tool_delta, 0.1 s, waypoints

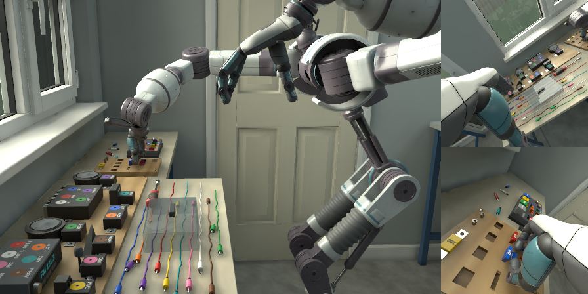R -319 467 1560, -1 100 0, -5 0 100, 9, tips 24 37 133, 26 79 136, 8 54 93. L 85 118 921, 0 100 0, 100 0 -1, 119, tips 22 14 152, 30 -130 154, 6 -130 154. Base. Camera 487, 0 25 97, 100 0 0

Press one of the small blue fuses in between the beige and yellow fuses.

R500500502500499500499t500500500i500500500m500500500 L501500500500500499500 B500500500
